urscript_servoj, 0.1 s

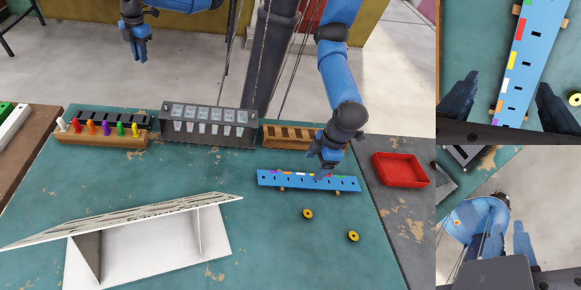R joints 23 -5 115 0 -110 -22, 369 -339 192, 0 0 -100, -3 -100 0, 16. L joints 24 0 89 0 -88 -84, 402 357 76, 0 -1 -100, 87 49 0, 76. Torso joints 845. Base. Camera 945 240 692, -58 -24 -78, -47 88 8
servoj([0.4098, -0.0912, 1.9988, 0.0034, -1.9112, -0.3799]) # right
rq_move(211) # right
servoj([0.4119, -0.0057, 1.5473, 0.0045, -1.5413, -1.4660]) # left
rq_move(48) # left
set_torso([0.845])
set_base([0.000, 0.000, 0.0000])

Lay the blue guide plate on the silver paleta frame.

servoj([0.4163, -0.0887, 1.9939, 0.0052, -1.9104, -0.3859]) # right
servoj([0.4065, -0.0087, 1.5530, 0.0026, -1.5427, -1.4605]) # left
set_base([0.001, 0.027, -0.0399])
